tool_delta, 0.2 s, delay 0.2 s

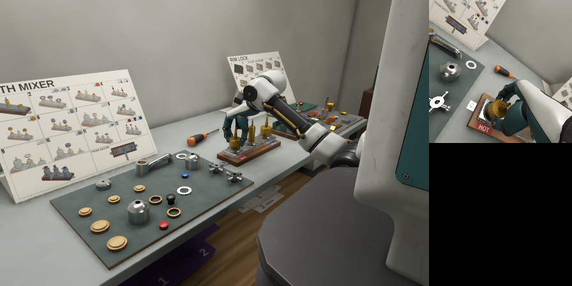R 77 366 878, 0 100 -1, -66 0 75, 33, tips 15 22 124, 24 71 125, 6 70 125, -10 40 61, -21 40 55. Base. Camera 434, 1 39 92, 100 -2 0

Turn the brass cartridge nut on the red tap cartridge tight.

R500500500499499602485t503517496i499491498m500492498r500501497l500500497 B500500500
